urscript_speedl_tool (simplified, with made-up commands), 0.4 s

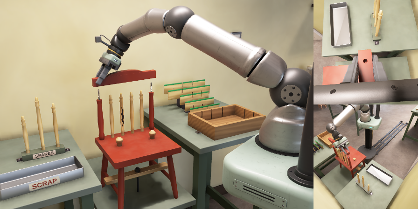R -244 276 1188, -52 81 -27, -46 0 89, 24. Base. Camera 585, 0 30 95, 100 1 0

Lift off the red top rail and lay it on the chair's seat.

speedl(in_tool([-0.002, -0.025, 0.000, 0.00, 0.00, 0.00]), a=5)
rq_move(254)
set_base([0.000, 0.000, 0.000])
